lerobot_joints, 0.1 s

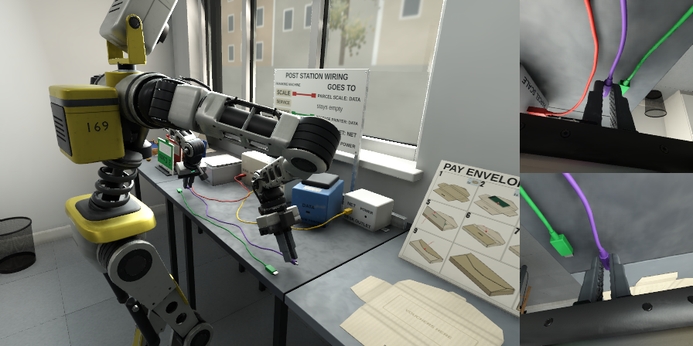R joints 70 67 -114 124 -133 89 -16, 273 -368 796, -3 -50 -87, 100 -6 0, 10. L joints 75 44 -117 116 -127 92 -16, 338 270 797, 9 49 -87, -98 18 0, 10. Torso joints 429. Base. Camera -262 -821 1248, 65 70 -31, 74 -68 2
{"right_j1.pos": 69.5, "right_j2.pos": 66.6, "right_j3.pos": -114.5, "right_j4.pos": 124.0, "right_j5.pos": -133.3, "right_j6.pos": 89.4, "right_j7.pos": -15.7, "right_grip.pos": 9, "left_j1.pos": 75.4, "left_j2.pos": 43.9, "left_j3.pos": -116.8, "left_j4.pos": 116.3, "left_j5.pos": -127.4, "left_j6.pos": 91.7, "left_j7.pos": -16.2, "left_grip.pos": 9, "t1.pos": 428.9, "forward.pos": 0.0, "left.pos": 0.0, "turn_left.pos": 0.0}

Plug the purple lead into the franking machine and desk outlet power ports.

{"right_j1.pos": 73.6, "right_j2.pos": 69.0, "right_j3.pos": -114.0, "right_j4.pos": 125.8, "right_j5.pos": -134.9, "right_j6.pos": 89.4, "right_j7.pos": -26.8, "right_grip.pos": 0, "left_j1.pos": 78.7, "left_j2.pos": 41.2, "left_j3.pos": -116.6, "left_j4.pos": 119.2, "left_j5.pos": -127.7, "left_j6.pos": 93.7, "left_j7.pos": -21.7, "left_grip.pos": 0, "t1.pos": 428.9, "forward.pos": -0.1, "left.pos": 0.1, "turn_left.pos": 0.0}
